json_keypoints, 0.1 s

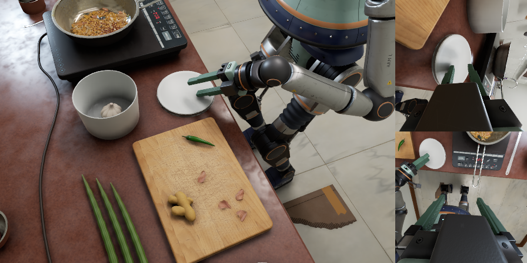R 340 -69 347, 0 0 -100, 0 -100 0, 80. L 447 141 43, 61 -54 -58, 43 -39 82, 33. Camera 687 719 740, -22 -52 -82, -93 36 2
{"right": {"points": [340.2, -69.6, 466.9, 340.3, -19.3, 347.0, 340.2, -119.3, 346.8]}, "left": {"points": [373.7, 206.7, 112.1, 457.8, 130.9, 64.2, 435.3, 151.7, 21.1]}}

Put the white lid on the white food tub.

{"right": {"points": [340.4, -69.6, 466.9, 340.5, -19.3, 347.0, 340.4, -119.3, 346.8]}, "left": {"points": [371.0, 206.9, 111.5, 455.0, 131.2, 63.6, 432.4, 152.0, 20.4]}}
